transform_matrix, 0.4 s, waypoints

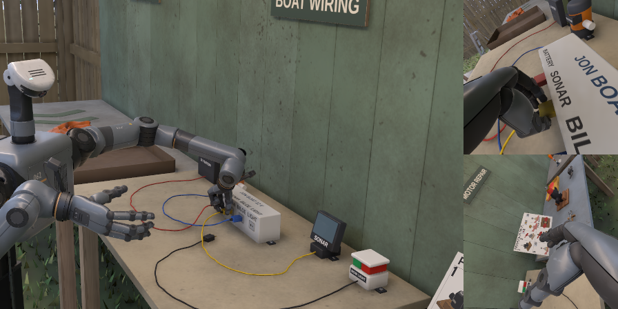R 493 -256 383, 60 80 -1, 75 -57 -33, 96, tips 17 -13 122, 29 106 123, 6 107 125, -18 107 121. L 480 579 60, 10 17 -98, 78 -63 -3, 24, tips 15 -27 123, 25 -68 125, 6 -66 125, -14 -43 57. Base. Camera 992 -1383 858, -23 93 -28, 97 25 3
right matrix: 0.267 0.755 0.599 0.493 -0.188 -0.569 0.801 -0.256 0.945 -0.327 -0.010 0.383; gripper: 0.096; thumb: 0.017 -0.013 0.122; index: 0.029 0.106 0.123; middle: 0.006 0.107 0.125; ring: -0.018 0.107 0.121
left matrix: 0.624 0.775 0.101 0.480 0.757 -0.631 0.168 0.579 0.194 -0.029 -0.981 0.060; gripper: 0.024; thumb: 0.015 -0.027 0.123; index: 0.025 -0.068 0.125; middle: 0.006 -0.066 0.125; ring: -0.014 -0.043 0.057
base: 0.000 0.000 0.000

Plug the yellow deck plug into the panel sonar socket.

right matrix: 0.267 0.755 0.599 0.492 -0.188 -0.569 0.801 -0.255 0.945 -0.327 -0.010 0.383
left matrix: 0.624 0.775 0.101 0.473 0.757 -0.631 0.169 0.551 0.194 -0.029 -0.980 0.089; gripper: 0.051; thumb: 0.017 -0.010 0.123; index: 0.027 -0.083 0.125; middle: 0.006 -0.082 0.125; ring: -0.014 -0.042 0.062
base: 0.000 0.000 0.002
